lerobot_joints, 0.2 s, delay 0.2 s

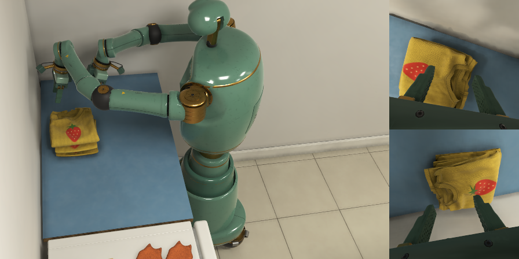R joints 80 -1 -68 80 92 -105 71, 524 111 200, 25 30 -92, -58 81 10, 62. L joints 95 17 -84 58 109 -118 -67, 642 186 200, 15 23 -96, 56 -82 -11, 62. Torso joints 319. Base. Camera -168 1470 1620, 12 -67 -73, -96 -27 10
{"right_j1.pos": 80.4, "right_j2.pos": -0.9, "right_j3.pos": -68.0, "right_j4.pos": 79.8, "right_j5.pos": 92.1, "right_j6.pos": -105.0, "right_j7.pos": 71.2, "right_grip.pos": 56, "left_j1.pos": 95.0, "left_j2.pos": 17.0, "left_j3.pos": -83.7, "left_j4.pos": 58.5, "left_j5.pos": 108.6, "left_j6.pos": -117.7, "left_j7.pos": -66.8, "left_grip.pos": 56, "t1.pos": 318.7, "forward.pos": 0.0, "left.pos": 0.0, "turn_left.pos": 0.0}

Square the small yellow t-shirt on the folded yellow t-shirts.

{"right_j1.pos": 80.4, "right_j2.pos": -0.8, "right_j3.pos": -68.0, "right_j4.pos": 79.9, "right_j5.pos": 92.1, "right_j6.pos": -104.9, "right_j7.pos": 71.2, "right_grip.pos": 56, "left_j1.pos": 92.5, "left_j2.pos": 27.9, "left_j3.pos": -81.5, "left_j4.pos": 73.3, "left_j5.pos": 110.1, "left_j6.pos": -115.0, "left_j7.pos": -65.5, "left_grip.pos": 48, "t1.pos": 318.7, "forward.pos": 0.0, "left.pos": 0.0, "turn_left.pos": 0.0}
